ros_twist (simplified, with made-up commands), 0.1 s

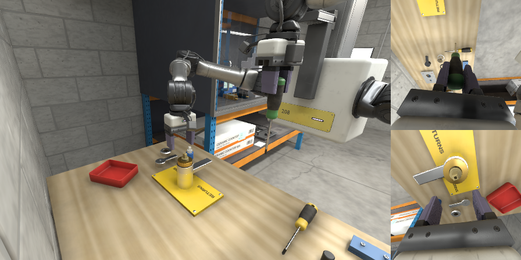R 525 -170 157, 0 -1 -100, 100 1 0, 66. L 393 69 366, -1 2 -100, -99 12 1, 28. Base. Camera 804 343 426, -52 -78 -36, -84 55 2

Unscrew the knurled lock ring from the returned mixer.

right_twist: {linear: {x: 0.029, y: 0.131, z: -0.031}, angular: {x: -0.01, y: 0.01, z: -0.43}}
right_gripper: {position: 0.066}
left_twist: {linear: {x: 0.000, y: 0.000, z: 0.000}, angular: {x: 0.00, y: 0.00, z: 0.00}}
left_gripper: {position: 0.000}
cmd_vel: {linear: {x: 0.000, y: 0.000}, angular: {z: 0.00}}
